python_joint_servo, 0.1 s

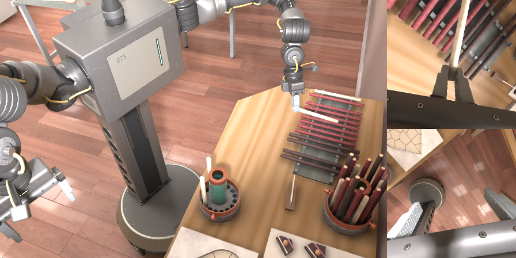R joints -13 140 18 102 -75 46 122, 420 -479 1249, 0 0 -100, 0 -100 0, 110. L joints 94 68 -105 117 -61 -11 4, 485 393 935, 30 -14 -94, 69 -65 31, 13. Torso joints 763. Base. Camera 901 -459 1813, -53 44 -73, 71 70 -10
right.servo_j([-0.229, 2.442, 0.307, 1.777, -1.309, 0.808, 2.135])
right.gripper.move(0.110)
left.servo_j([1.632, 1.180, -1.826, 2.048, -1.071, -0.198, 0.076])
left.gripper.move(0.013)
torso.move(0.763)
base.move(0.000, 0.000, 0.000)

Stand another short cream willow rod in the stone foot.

right.servo_j([-0.231, 2.436, 0.308, 1.783, -1.306, 0.802, 2.142])
left.servo_j([1.650, 1.112, -1.816, 2.064, -1.040, -0.129, 0.289])
left.gripper.move(0.000)
torso.move(0.766)
base.move(0.000, 0.000, -0.001)
